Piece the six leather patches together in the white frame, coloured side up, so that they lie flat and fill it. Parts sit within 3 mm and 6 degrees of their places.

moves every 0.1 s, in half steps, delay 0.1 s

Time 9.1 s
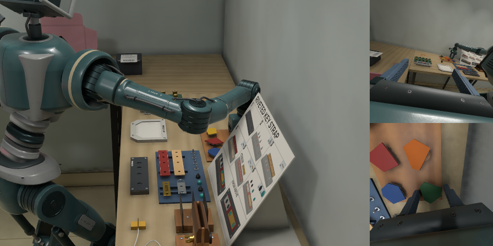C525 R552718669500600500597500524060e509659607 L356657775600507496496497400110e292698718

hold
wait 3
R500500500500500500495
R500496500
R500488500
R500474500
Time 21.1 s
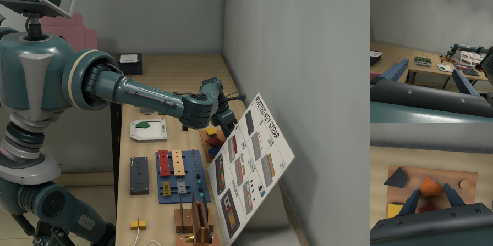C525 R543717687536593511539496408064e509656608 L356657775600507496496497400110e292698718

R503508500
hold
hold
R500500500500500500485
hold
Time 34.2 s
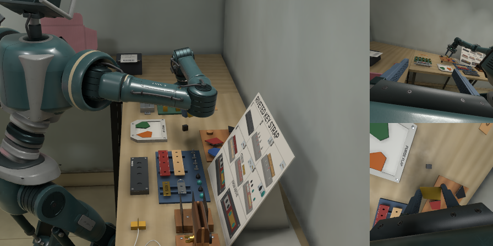C525 R504699706514598515581480556049e513655625 L356657775600507496496497400110e292698718

R456506498511586514500
R456506498511586517500
R455508500510586516500
R456510498505586517500
R455514497501586518500
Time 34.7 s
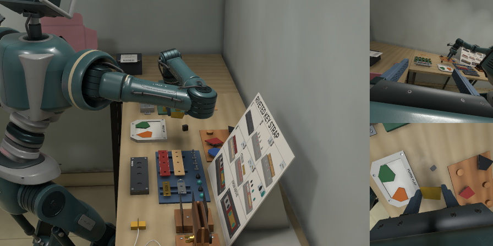C525 R494701705512598515599490489049e513656627 L356657775600507496496496400110e292698718

R453516495497584520500
R455518494496584518500
R456524492491584517500
R460530494489580514500
R470532495490568510500e496516521
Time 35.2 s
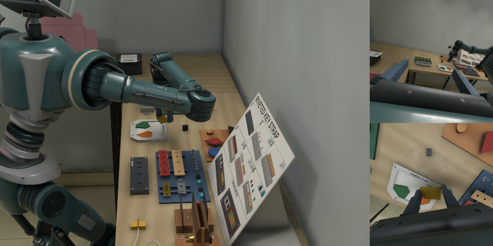C525 R481707703502600503560501420049e512663634 L356657775600507496496497400110e292698718

R479532496494556506500
R489530497497540503500
R494528500499524501500
R499516501500510500500
R499506499
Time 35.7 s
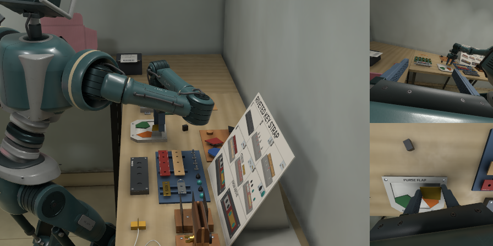C525 R478714703500600500532500405049e511666636 L356657775600507496496497400110e292698718

R501500499500500500500
R501500499
R500502500499500499500
R500510503500500492500
R501518504500500486500
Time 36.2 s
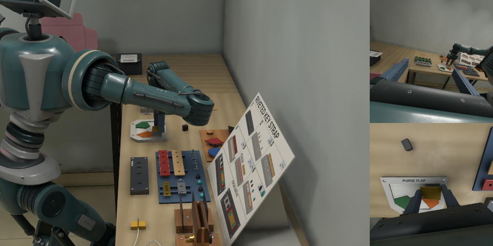C525 R478714703502600500532499405049e511666636 L356657775600507496496497400110e292698718

R501518504502498484500
R501516501502498487500
R501514501
R500512500
hold
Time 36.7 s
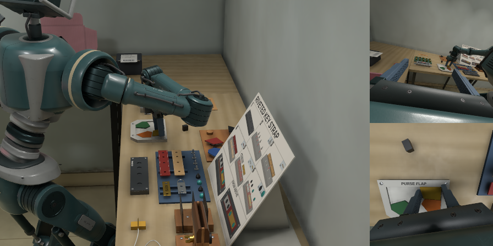C525 R479718704511599501532497405049e510668638 L356657775600507496496497400110e292698718

R499502499
R497500497
R494502497
R494500497
hold
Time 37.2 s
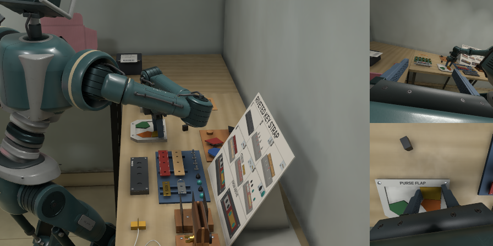C525 R478719703511599501532497405049e510669638 L356657775600507496496496400110e292698718

R500500500
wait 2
R500500500500500503500
R501500499500500506510
R501500499500500506508
hold
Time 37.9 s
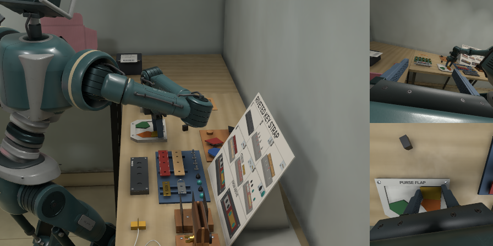C525 R478719703508600501532498405055e510668637 L356657775600507496496496400110e292698718

hold
R500498503
R499492504501500504500
R494484508503500509500
R486484522503500511500
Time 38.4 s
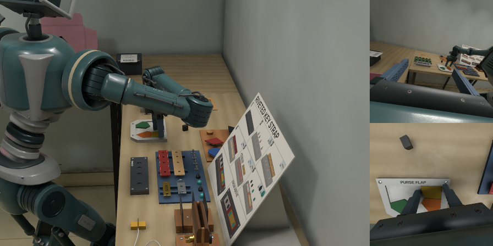C525 R477717704505600502532500405057e510668637 L356657775600507496496497400110e292698718

R477490537503500511500
R478502535501500507500
R486510525
R493514513
R499514504
